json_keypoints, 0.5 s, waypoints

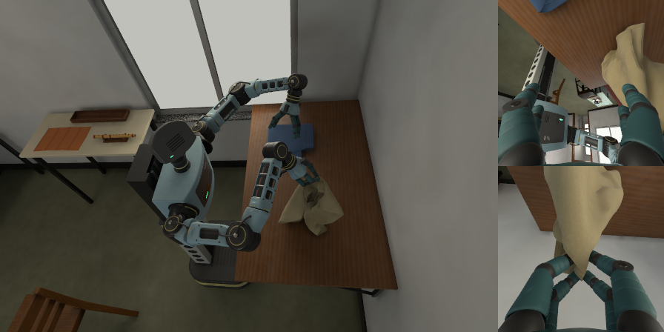R 567 -19 385, 60 0 -80, -6 100 -4, 0, tips 18 -5 132, 19 11 132, -19 9 132, -19 -7 132. L 454 265 355, -27 -51 -82, 86 -52 4, 112, tips 19 66 131, 19 -66 131, -19 -66 131, -19 66 131. Base. Camera 499 -617 1326, -16 57 -81, 99 9 -13
{"right": {"points": [494.8, -18.9, 480.8, 567.7, -28.6, 385.4, 566.4, -8.6, 384.5], "thumb": [18.3, -5.3, 131.6], "index": [18.6, 11.0, 132.1], "middle": [-18.6, 8.5, 132.0], "ring": [-18.6, -7.4, 132.3]}, "left": {"points": [486.9, 325.9, 453.1, 510.3, 230.7, 357.6, 397.6, 298.8, 353.0], "thumb": [18.6, 66.1, 131.0], "index": [18.6, -66.1, 131.0], "middle": [-18.6, -66.1, 131.0], "ring": [-18.6, 66.1, 131.0]}, "base": [0.0, 0.0, 0.000]}

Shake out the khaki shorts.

{"right": {"points": [474.3, -18.1, 558.1, 555.7, -28.0, 469.8, 554.5, -7.7, 468.8], "thumb": [18.5, 20.1, 115.0], "index": [18.6, -26.5, 106.4], "middle": [-18.6, -27.4, 106.0], "ring": [-18.6, 29.4, 105.4]}, "left": {"points": [484.6, 357.7, 444.8, 532.4, 252.1, 372.1, 404.8, 283.2, 362.2]}, "base": [0.0, -0.2, 0.000]}
